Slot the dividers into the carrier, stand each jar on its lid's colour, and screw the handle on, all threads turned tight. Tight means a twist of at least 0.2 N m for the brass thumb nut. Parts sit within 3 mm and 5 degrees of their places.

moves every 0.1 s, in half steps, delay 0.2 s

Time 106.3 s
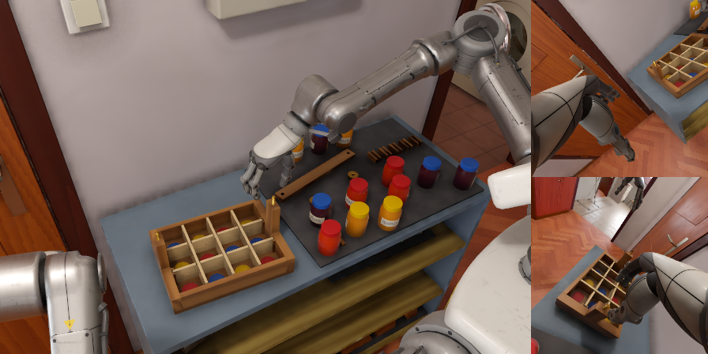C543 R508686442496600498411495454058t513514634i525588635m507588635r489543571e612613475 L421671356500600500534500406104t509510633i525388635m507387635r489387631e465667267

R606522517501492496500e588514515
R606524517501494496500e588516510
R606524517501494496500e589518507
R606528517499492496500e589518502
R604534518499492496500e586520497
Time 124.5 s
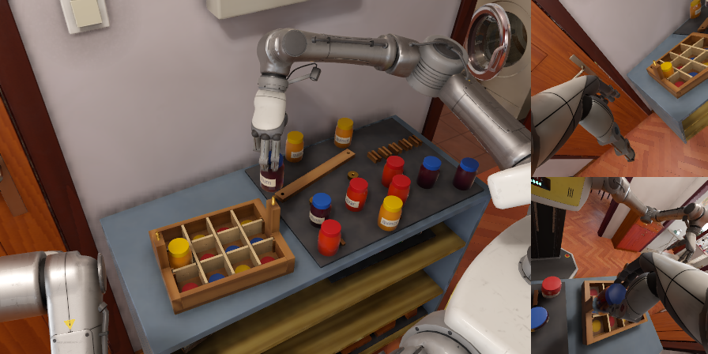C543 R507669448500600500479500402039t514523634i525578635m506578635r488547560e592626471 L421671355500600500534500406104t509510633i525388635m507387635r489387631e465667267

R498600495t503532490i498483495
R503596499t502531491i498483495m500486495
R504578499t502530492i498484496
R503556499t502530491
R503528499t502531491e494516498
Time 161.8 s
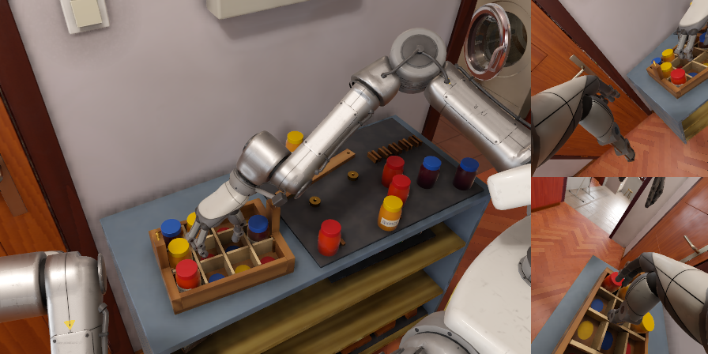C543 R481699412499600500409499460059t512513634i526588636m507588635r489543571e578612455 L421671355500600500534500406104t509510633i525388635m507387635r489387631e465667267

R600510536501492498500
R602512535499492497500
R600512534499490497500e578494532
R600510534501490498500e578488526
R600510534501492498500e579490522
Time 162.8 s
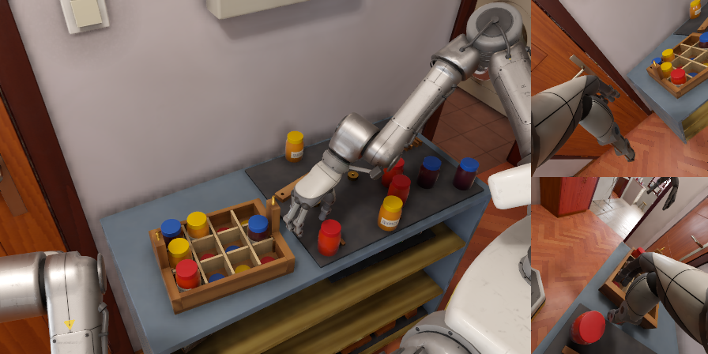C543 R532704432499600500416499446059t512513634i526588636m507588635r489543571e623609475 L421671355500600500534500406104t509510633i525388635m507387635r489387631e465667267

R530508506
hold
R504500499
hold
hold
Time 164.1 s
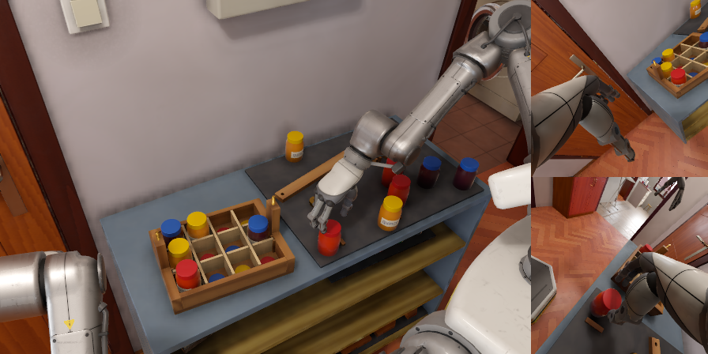C543 R543707436500600500418500442059t512513634i526588636m507588635r489543571e632608476 L421671355500600500534500406104t509510633i525388635m507387635r489387631e465667267

R502532501
R503526499
R503516499
hold
hold
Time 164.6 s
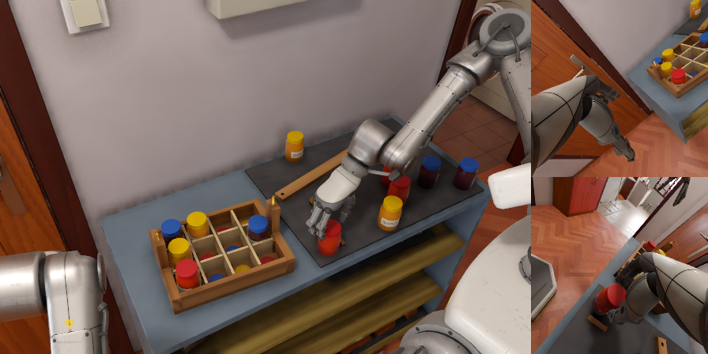C543 R543713436501600500418500443059t512513634i526588636m507588635r489543571e631613478 L421671356500600500534500406104t509510633i525388635m507387635r489387631e465667267

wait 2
R504500499t501503500i500496500m500496500
Rt501507500i500493500m500493500
Rt502510500i500490500m500490500
Rt502511500m500490500
Rt501503500i500494500m500495500
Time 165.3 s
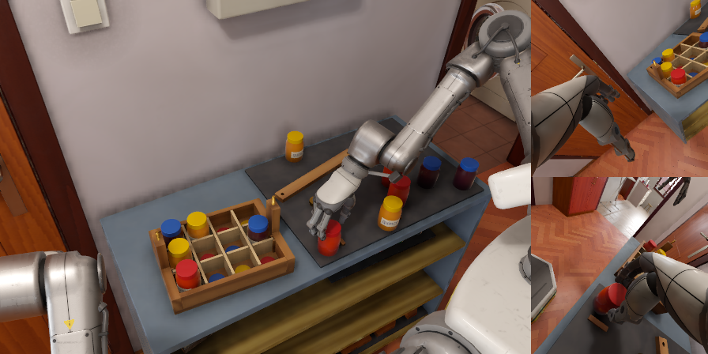C543 R543714436500600500418500442056t513515634i526586636m507586635r489543571e631615479 L421671355500600500534500406104t509510633i525388635m507387635r489387631e465667267

Rt500505499i499496499m500497499
Rt502522494i498489497m500490496r500501498
Rt504538488i498482495m499483493r500500497
R503498499t504541485i498480494m499481492r500500497
R503496497t504541485i497478494m499479492r500500497
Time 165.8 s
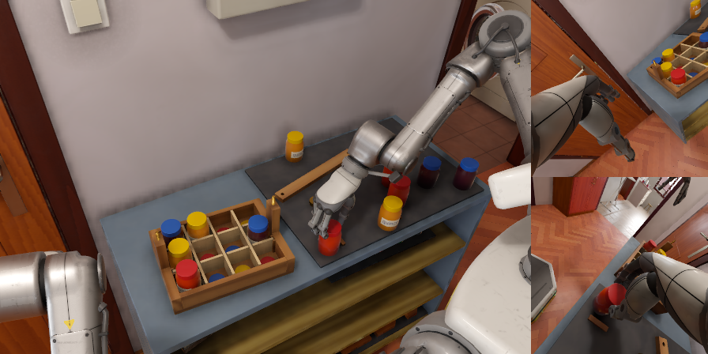C543 R543714436500600500418500442040t514522634i526578635m507578635r489544570e631615479 L421671355500600500534500406104t509510633i525388635m507387635r489387631e465667267

R503486497t504541485i497478494r500500497
R503472499t504541485r500500497e497468486
R493454495502504501500t504539486i498479494m500480493r500500497e494456481
R480436484500510500500t503537488i498480495m500482494r500501497e491456478
R460434471500518500500t503534489i498482495m501483494r500501497e478470484
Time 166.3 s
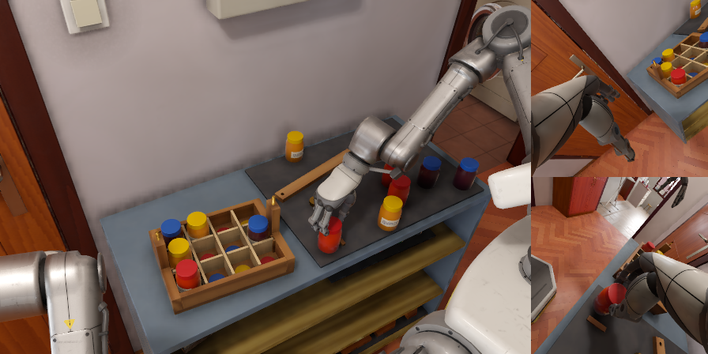C543 R543710436500600500418500443039t514523634i526577635m506578635r489543565e631611477 L421671356500600500534500406104t509510633i525388635m507387635r489387631e465667267

R438446459500526500500t502532490i498483496m500484495
R424466458500532500500t502530491i498484496m500485495r500501498
R419480460499536502500t502529492i497485497
R417488466499536502500t502528493m500486496r500501499
R417494472501536503500t502527493i498485497r499502499
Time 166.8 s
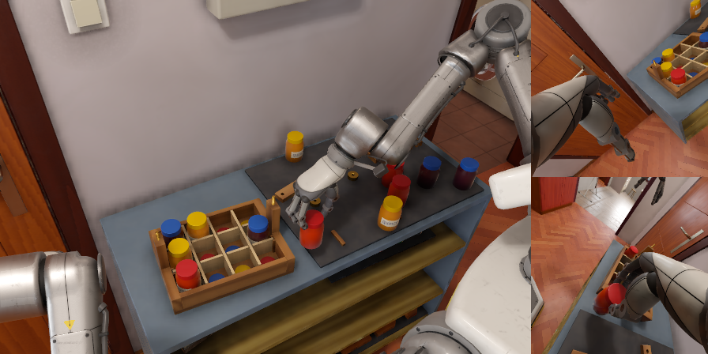C543 R528697427501600500407501462039t514522634i527577635m507578635r489545561e623607474 L421671355500600500534500406104t509510633i525388635m507387635r489387631e465667267

R415498476501536503500t501527493i498486497m500487496
R413498481501536503500t501526493e413524477
R412498490499536502500t502527493e415518469
R412498496501536503500t502529492i498486496m499486495e419516464
R412500502501538503500t502531491i498485496m499485495e421516461
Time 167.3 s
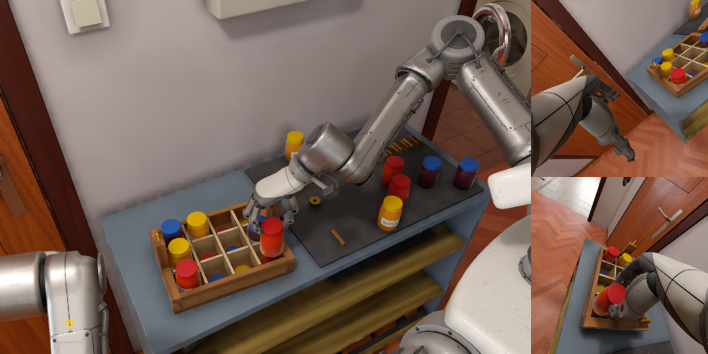C543 R507696421501600500400501492039t514522634i526577636m507578635r488547560e601614471 L421671355500600500534500406104t509510633i525388635m507387635r489387631e465667267

R410500508501536503500t502531491i498484496e422516457
R412502515501536503500t502532490e425518454
R414506520501536503500t502533490m500484495e428522451
R426508522501530503500t502533490e438522454
R444512520501522503500t502532490
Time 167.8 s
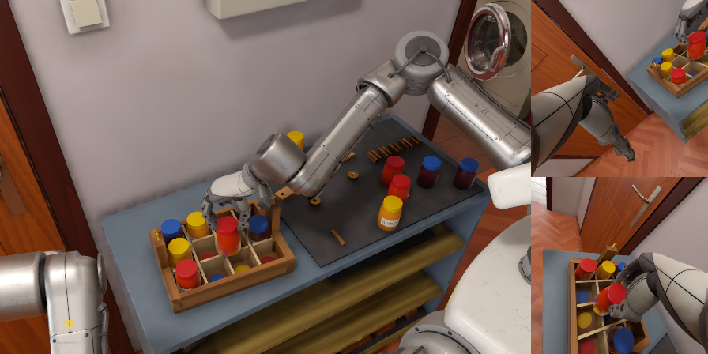C543 R479696422501600499404501528039t514522634i526577636m506578635r488547560e580617460 L421671355500600500534500406104t509510633i525388635m507387635r489387631e465667267

R467510514502514501500t502532491
R489506507502506501500t502531491m500485495
Rt502531491
R504498501501500503500t501530491i498485496
Rt501529492m500486495
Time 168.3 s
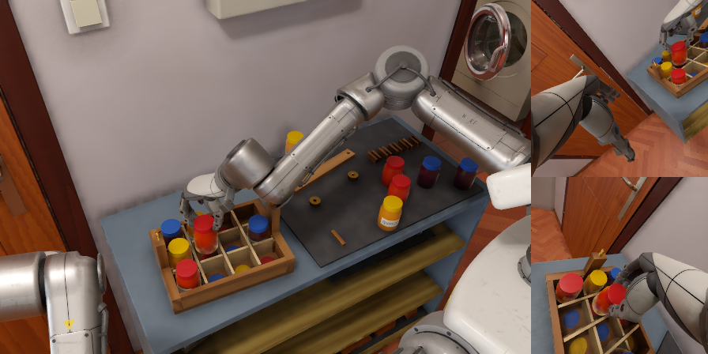C543 R468699426501600500409501542039t514522634i526577636m507578635r488547560e570621452 L420671355500600500534500406104t509510633i525388635m507387635r489387631e465667267

Rt501529492
R502504501t501525494i498487497m500488496
R504512501t500522495i498489498m500489497
R504520501t500520495i499490498m500490497
R504524501t500519496i499491498m500491497
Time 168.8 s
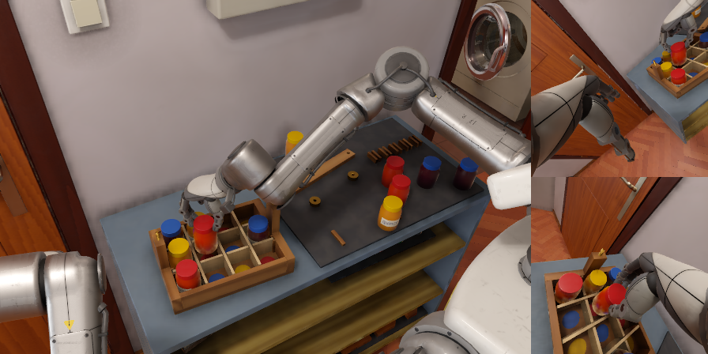C543 R468699426500600500409500542039t514522634i526577635m507578635r488547560e570622453 L421671355500600500534500406104t509510633i525388635m507387635r489387631e465667267

R503532499t500518496
R503542499t500517496i498492498m499492497
R504542499t500517497m499492498
R504530499t500516497
R503518499t500516497m500493498e491512495
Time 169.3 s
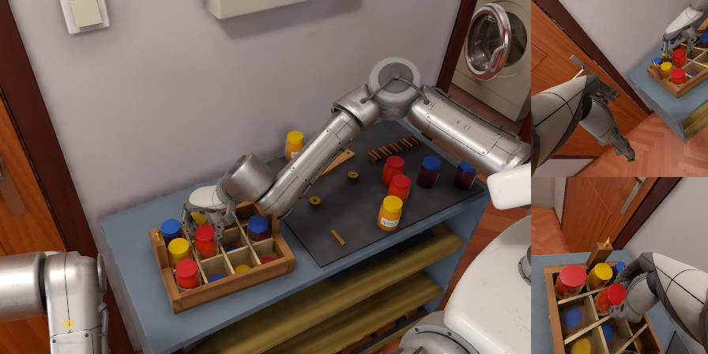C543 R468709426500600500409500542040t514521634i526577635m507578635r488547560e569628454 L421671355500600500534500406104t509510633i525388635m507387635r489387631e465667267

R502510501t500516497
R502502501t500516497i499493499
Rt500516497
Rt499515497
Rt499515497
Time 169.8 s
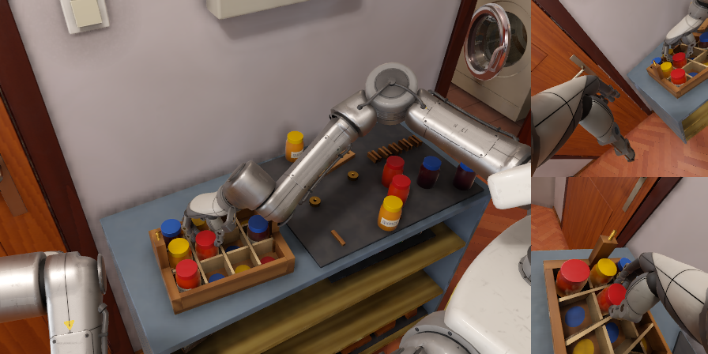C543 R468713426500600500409500542040t514521634i526578636m506578635r488547560e568631454 L421671355500600500534500406104t509510633i525388635m507387635r489387631e465667267

Rt499515497
Rt498488499i499506500m500504500
hold
Rt498488500i498507501
Ri500506500m500505500
R504498499t500501501m500505500
Rt501504500i501503499m500505500
Rm500504500
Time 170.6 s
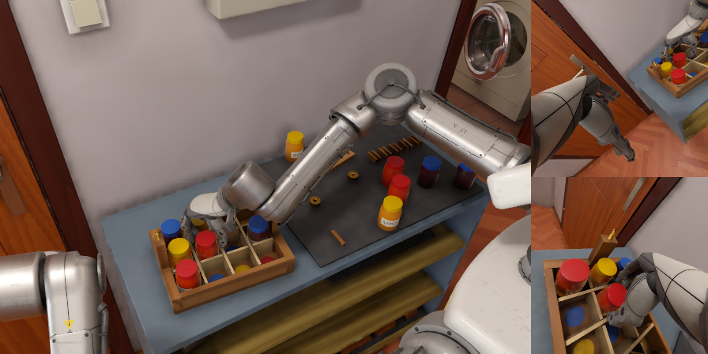C543 R468713426500600500409500542059t512509634i524585636m507583635r488547560e568631454 L421671355500600500534500406104t509510633i525388635m507387635r489387631e465667267

Rm500502500
Rt500501500
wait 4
R503496499
hold
hold
hold
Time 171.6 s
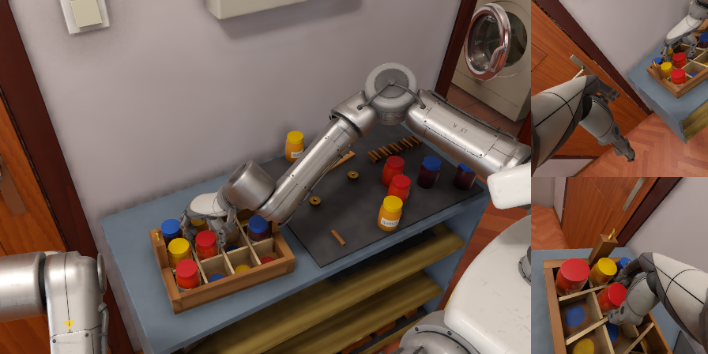C543 R468713426500600500409500542059t512513634i525588635m507588635r488547560e568631454 L421671355500600500534500406104t509510633i525388635m507387635r489387631e465667267

R502474501r501496511
R505446504
R515426516r501497508
R528420534r500500503e535446515
R544436561e551454529
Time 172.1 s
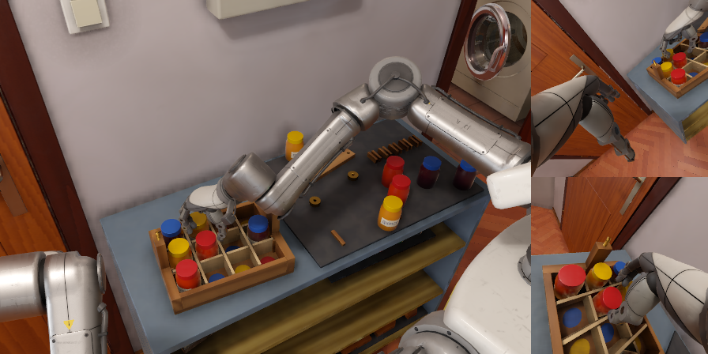C543 R468708426500600500409500542059t512513634i525588635m507588635r489543569e569628454 L420671355500600500534500406104t509510633i525388635m507387635r489387631e465667267

R557460578e563472542
R567484586e570488549
R571496585
R575504582
R577506581
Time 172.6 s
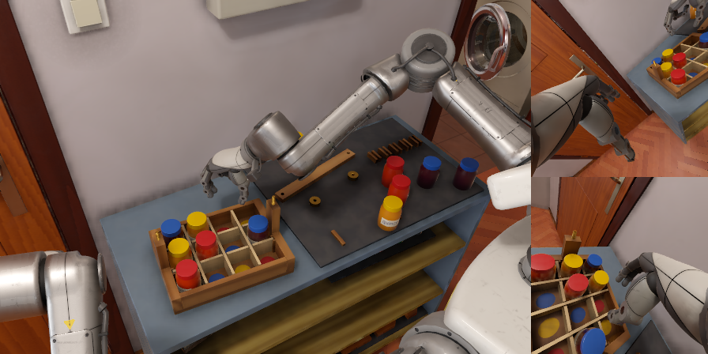C543 R480694443499600500409499542059t512513634i525588635m507588635r489543571e585618463 L421671356500600500534500406104t509510633i525388635m507387635r489387631e465667267

R581508576e576500536
R584508573
R586508569
R589510566
R592510563e582504519
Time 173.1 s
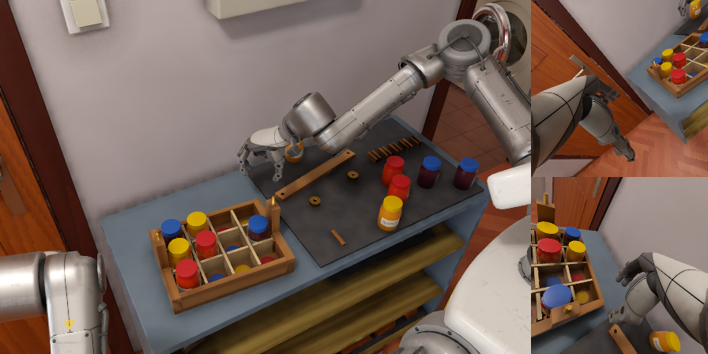C543 R501696464499600500409499542059t512513634i525588635m507588635r489543572e608618475 L421671355500600500534500406104t509510633i525388635m507387635r489387631e465667267

R594508557e587496512
R596508552
R599510551
R600510547
R604510542e590500492
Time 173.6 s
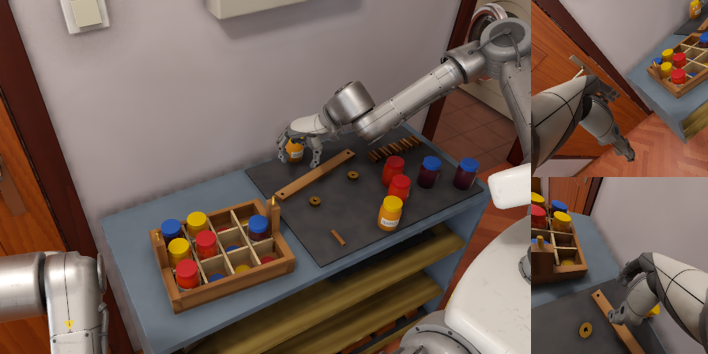C543 R528699482499600500409499542059t512513634i525588635m507588635r489543572e633619481 L421671355500600500534500406104t509510633i525388635m507387635r489387631e465667267

R606508536
R605506532
R608510526
R608510524
R610510520
